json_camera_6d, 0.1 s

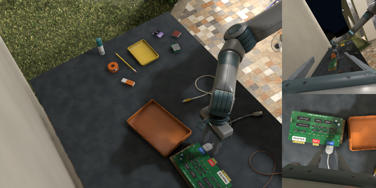R 260 196 1436, -1 66 75, -49 -66 57, 50. L 580 259 976, -75 -41 51, 65 -38 65, 128. Camera 1327, -12 -59 -80
{"right": {"position": [0.260, 0.196, 1.436], "rotation": [-0.871, 0.363, -0.331, -0.491, -0.657, 0.571], "gripper": 0.050}, "left": {"position": [0.580, 0.259, 0.976], "rotation": [0.074, -0.826, -0.559, 0.654, -0.383, 0.653], "gripper": 0.128}}

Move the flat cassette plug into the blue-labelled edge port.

{"right": {"position": [0.260, 0.190, 1.429], "rotation": [-0.871, 0.362, -0.332, -0.491, -0.658, 0.571], "gripper": 0.050}, "left": {"position": [0.580, 0.259, 0.976], "rotation": [0.075, -0.826, -0.558, 0.654, -0.382, 0.653], "gripper": 0.128}}
